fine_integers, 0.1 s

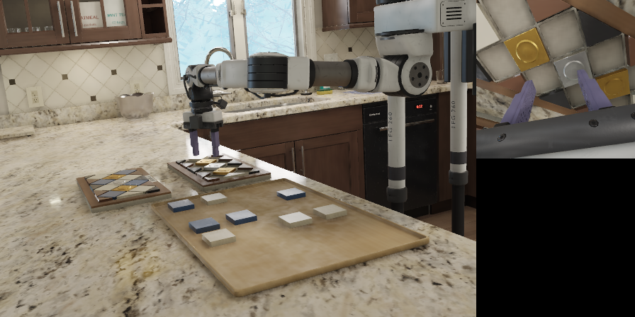R 605 -427 62, 1 0 -100, -52 86 -1, 60. Base. Camera 1201 925 348, -45 -87 -21, -88 48 -9
60466,-42651,6155,-8396,30206,-108,6009,0,0,0

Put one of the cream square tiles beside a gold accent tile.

62627,-37561,6430,-6892,30652,-20,6010,-2,-3,0
